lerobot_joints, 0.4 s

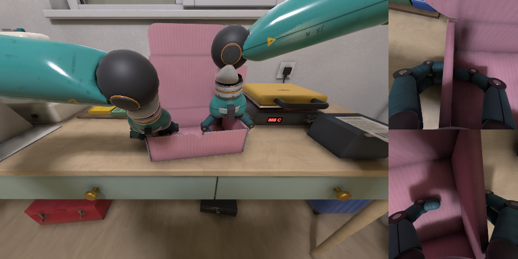R joints 96 42 -88 95 -112 75 -12, 523 -95 763, 21 -12 -97, 0 -99 13, 44, tips 0 -30 126, 12 31 130, -12 31 130. L joints 75 44 -76 115 -157 90 8, 517 110 774, 63 11 -76, 16 -99 -2, 10, tips 0 11 128, 12 -17 130, -12 -16 130. Torso joints 430. Base. Head 0 31. Camera 191 0 988, 85 0 -52, 0 -100 0
{"right_j1.pos": 95.6, "right_j2.pos": 42.0, "right_j3.pos": -88.4, "right_j4.pos": 94.7, "right_j5.pos": -112.5, "right_j6.pos": 75.5, "right_j7.pos": -11.7, "right_grip.pos": 35, "right_thumb_x.pos": 0.0, "right_thumb_y.pos": -30.5, "right_thumb_z.pos": 125.6, "right_index_x.pos": 11.5, "right_index_y.pos": 30.8, "right_index_z.pos": 130.4, "right_middle_x.pos": -11.5, "right_middle_y.pos": 30.9, "right_middle_z.pos": 130.4, "left_j1.pos": 75.0, "left_j2.pos": 44.5, "left_j3.pos": -75.6, "left_j4.pos": 114.8, "left_j5.pos": -157.4, "left_j6.pos": 89.6, "left_j7.pos": 8.0, "left_grip.pos": 8, "left_thumb_x.pos": 0.0, "left_thumb_y.pos": 10.9, "left_thumb_z.pos": 128.2, "left_index_x.pos": 11.5, "left_index_y.pos": -16.6, "left_index_z.pos": 130.4, "left_middle_x.pos": -11.5, "left_middle_y.pos": -16.4, "left_middle_z.pos": 130.2, "t1.pos": 430.2, "forward.pos": 0.0, "left.pos": 0.0, "turn_left.pos": 0.0, "pan.pos": 0.1, "tilt.pos": 31.4}

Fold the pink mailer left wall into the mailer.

{"right_j1.pos": 95.2, "right_j2.pos": 41.2, "right_j3.pos": -89.5, "right_j4.pos": 93.8, "right_j5.pos": -113.2, "right_j6.pos": 75.8, "right_j7.pos": -11.7, "right_grip.pos": 36, "right_thumb_x.pos": 0.0, "right_thumb_y.pos": -32.2, "right_thumb_z.pos": 129.6, "right_index_x.pos": 11.5, "right_index_y.pos": 30.6, "right_index_z.pos": 130.4, "right_middle_x.pos": -11.5, "right_middle_y.pos": 29.7, "right_middle_z.pos": 130.3, "left_j1.pos": 73.9, "left_j2.pos": 44.0, "left_j3.pos": -77.3, "left_j4.pos": 113.8, "left_j5.pos": -161.6, "left_j6.pos": 88.7, "left_j7.pos": 9.1, "left_grip.pos": 10, "left_thumb_x.pos": 0.0, "left_thumb_y.pos": 15.7, "left_thumb_z.pos": 129.2, "left_index_x.pos": 11.5, "left_index_y.pos": -14.0, "left_index_z.pos": 130.0, "left_middle_x.pos": -11.5, "left_middle_y.pos": -14.4, "left_middle_z.pos": 130.2, "t1.pos": 429.1, "forward.pos": 0.0, "left.pos": 0.0, "turn_left.pos": 0.0, "pan.pos": 0.1, "tilt.pos": 31.4}
